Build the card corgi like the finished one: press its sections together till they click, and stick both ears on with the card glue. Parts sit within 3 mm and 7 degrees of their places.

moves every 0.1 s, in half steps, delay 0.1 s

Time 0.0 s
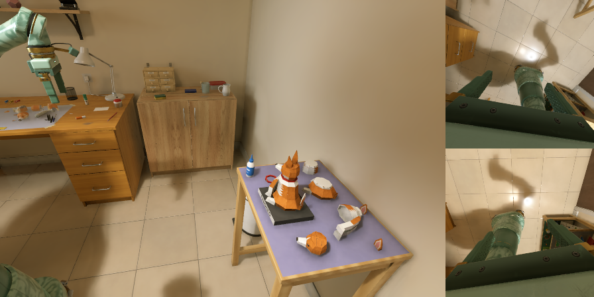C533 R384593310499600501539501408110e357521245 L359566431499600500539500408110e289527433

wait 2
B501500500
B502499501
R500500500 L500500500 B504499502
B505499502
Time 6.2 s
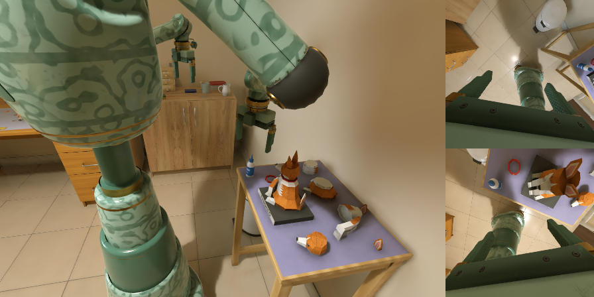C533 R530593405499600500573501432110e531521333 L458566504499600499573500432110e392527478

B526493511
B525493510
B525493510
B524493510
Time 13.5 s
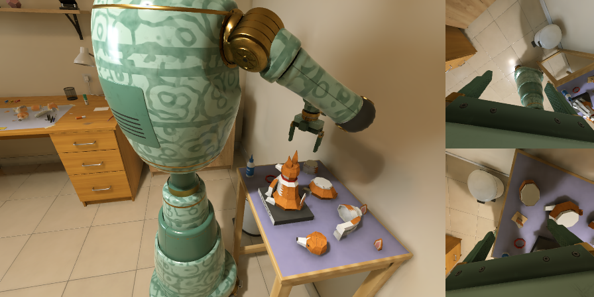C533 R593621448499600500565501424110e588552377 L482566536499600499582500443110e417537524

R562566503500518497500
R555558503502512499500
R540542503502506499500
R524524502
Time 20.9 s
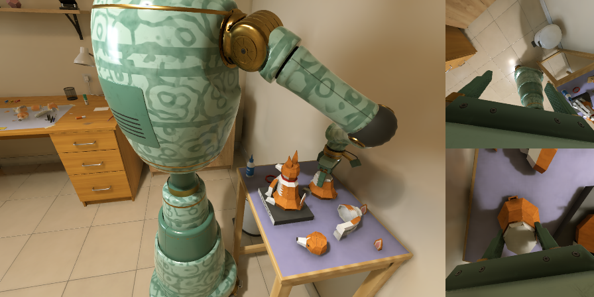C533 R607640413500600499429500429060e585550354 L482566536499600499582500443110e417537524

R500484497502480499500
R500490493502466499500
R500494493501452502500
R501496492501442502500
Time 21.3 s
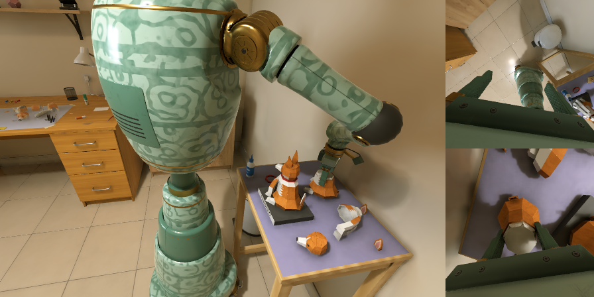C533 R607638412501600500441501420060e585547353 L482566536499600499582500443110e417537524

R501498492500438500500
R498498491499438498500
R497500490500438500500
R499500488500438500500
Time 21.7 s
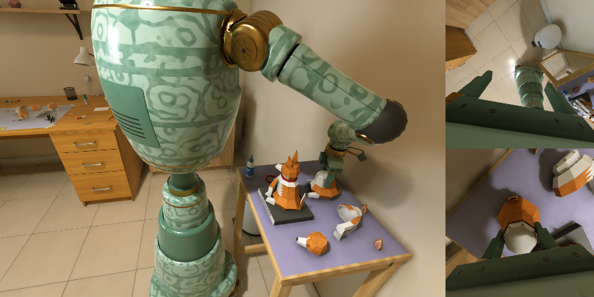C533 R607637411500600501482501402060e586546351 L483566536499600499582500443110e417537524

R500500490500438500500
R500500493500442500500
R500502493500452500500
R500506493500462500500
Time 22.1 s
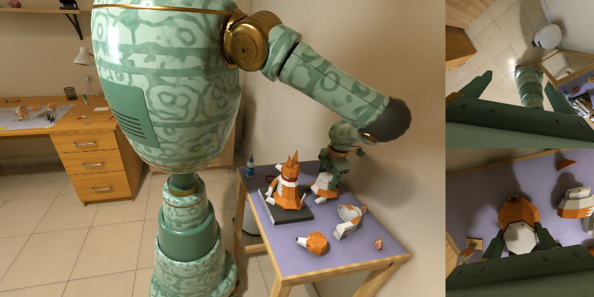C533 R607638409500600501528501404060e586544350 L482566536499600499582500443110e417537524

R499510496500480500500
R499514498
R500510500
R500502500499500498500
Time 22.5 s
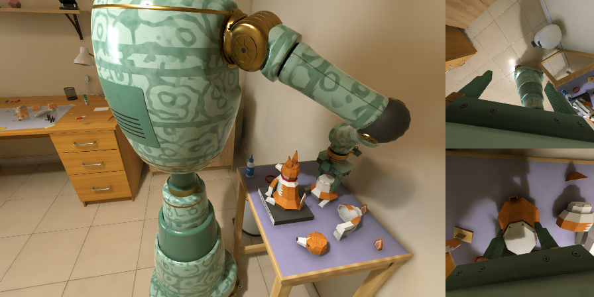C533 R606640408500600501545501411060e585545350 L482566536499600499582500443110e417537524

hold
hold
R500500500500500500509
hold
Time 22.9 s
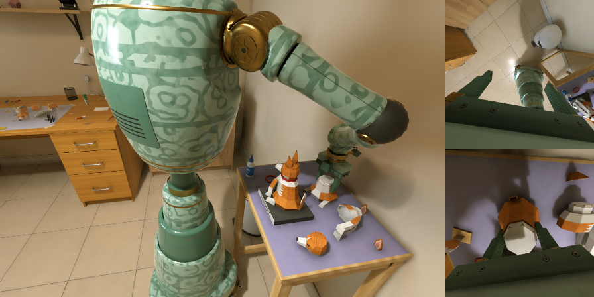C533 R606640408500600501545501411060e585546350 L482566536499600499582500443110e417537524

hold
hold
R500496500
R500478500
R500458500
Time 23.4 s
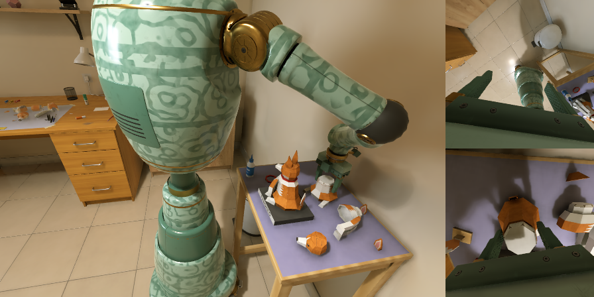C533 R606640408500600501545501411069e585546350 L482566536499600499582500443110e417537524

R498442501500498500500
R494436509501494502500
R480452530501478502500
R467472553500462500500
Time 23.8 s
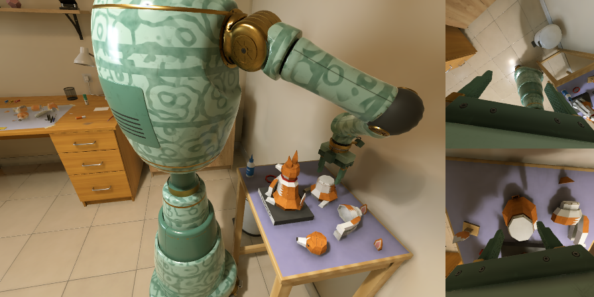C533 R606629409500600501547501412069e587538348 L482566536499600499582500443110e417537524

R457490570498446501500
R452502579498434501500
R452510582500430500500
R452512579500432500500
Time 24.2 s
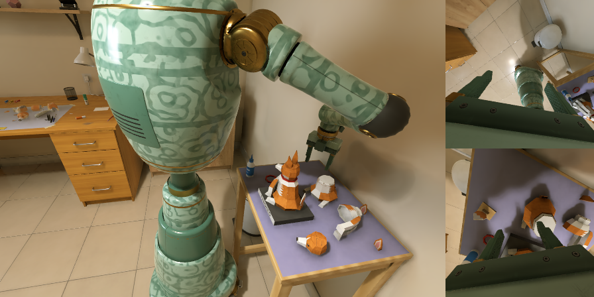C533 R597625423499600501578501437069e588545355 L482566536499600499582500443110e417537524

R454512578500438500500
R456510571500448500500
R465504554500466500500
R478500534500488500500
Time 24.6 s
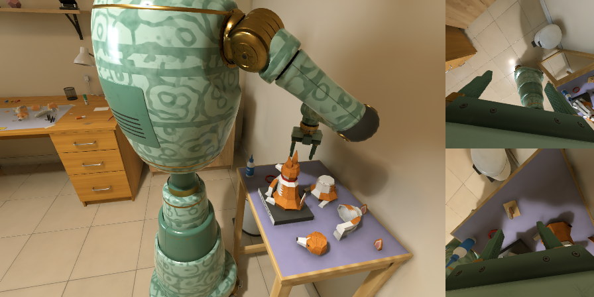C533 R587628440499600501598501480069e585555370 L482566536499600499582500443110e417537524

R489500516
hold
R500498500502500499500
hold
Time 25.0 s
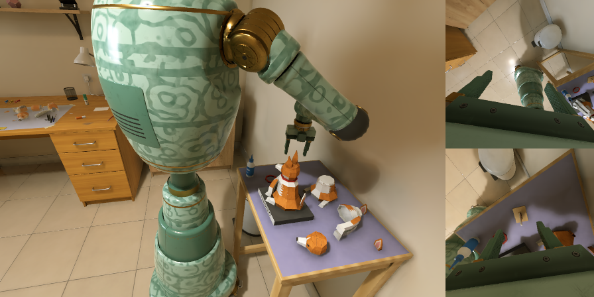C533 R584628445499600500599501485069e585557374 L482566536499600499582500443110e417537524

hold
hold
R502522499500500500460
R504544502500500500460
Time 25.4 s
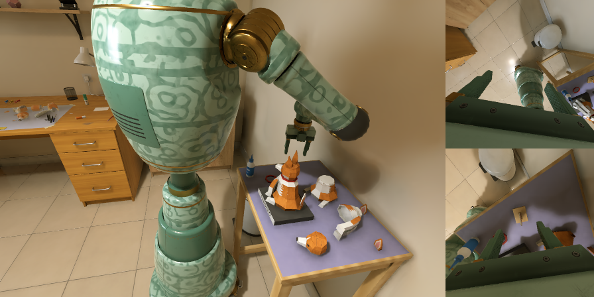C533 R585629445500600501599501485069e585557374 L482566536499600499582500443110e417537524

R502554503500500500460
R500554503499500498485
R499542498
R499528498
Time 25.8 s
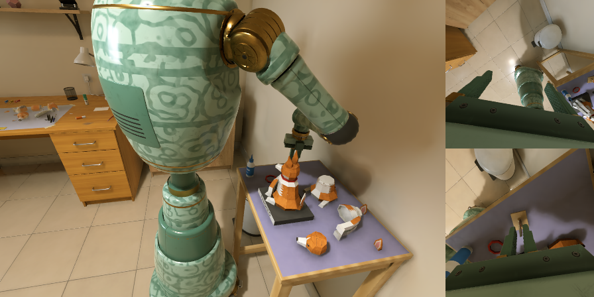C533 R585641446500600500599500486014e581562377 L482566536499600499582500443110e417537524

R499512498
hold
R500498500
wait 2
R500498500500500500497
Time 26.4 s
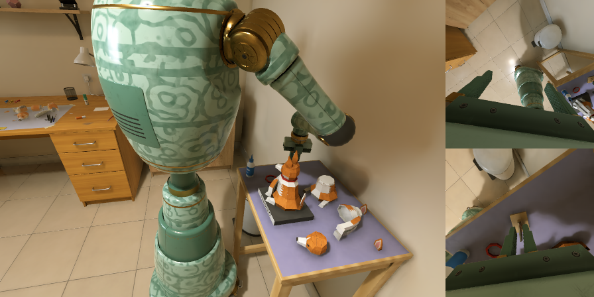C533 R585643445500600500599500486014e580564377 L482566536499600499582500443110e417537524

R500500500500500500496
hold
R500498500500500500497
hold
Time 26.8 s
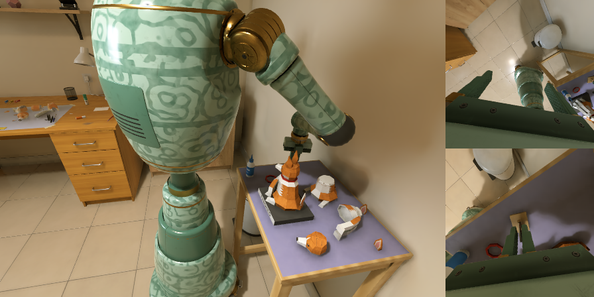C533 R585643446500600500599500485005e580564377 L482566536499600499582500443110e417537524

R499500498500500500497
R499500498
hold
R500494500
R500482500
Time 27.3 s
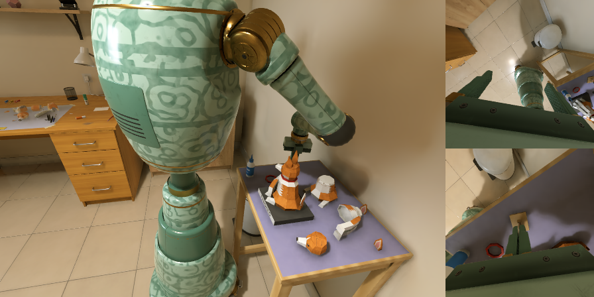C533 R585643446500600500599500486001e580564377 L482566536499600499582500443110e417537524

R502468499501500502508
R502458496
R516456485500494500500
R537460467499484498500
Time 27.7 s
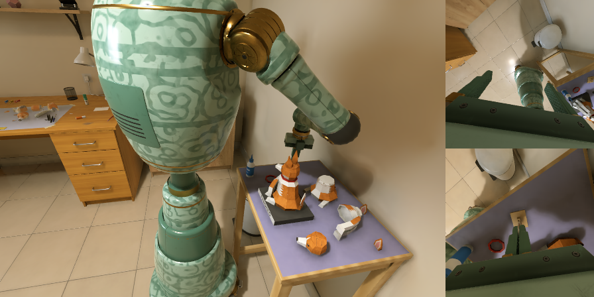C533 R585637445499600501599501486002e582561375 L482566536499600499582500443110e417537524

R554466452500476500500
R562478443498468501500
R567488439498464501500
R570494437500464500500
